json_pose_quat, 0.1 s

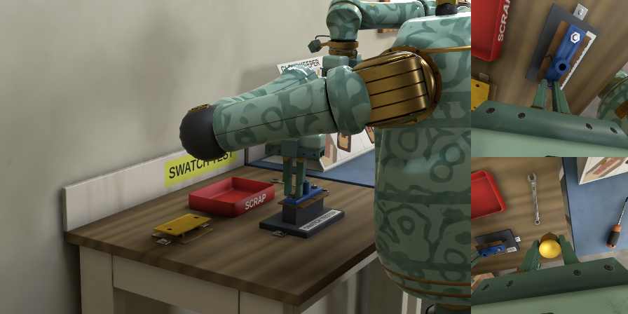R 406 -287 1061, 1 1 -100, 0 -100 -1, 37. L 351 19 942, 0 1 -100, -98 -22 0, 12. Base. Camera -387 1345 1387, 54 -81 -24, -83 -56 1
{"right": {"position": [0.406, -0.287, 1.061], "rotation": [0.003, -1.000, 0.000, -0.003], "gripper": 0.037}, "left": {"position": [0.351, 0.019, 0.942], "rotation": [0.004, -0.781, 0.624, 0.001], "gripper": 0.012}, "base": [0.000, 0.000, 0.000]}

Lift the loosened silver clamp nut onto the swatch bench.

{"right": {"position": [0.406, -0.287, 1.062], "gripper": 0.032}, "left": {"position": [0.350, 0.018, 0.942], "rotation": [0.001, -0.894, 0.448, -0.001], "gripper": 0.000}}
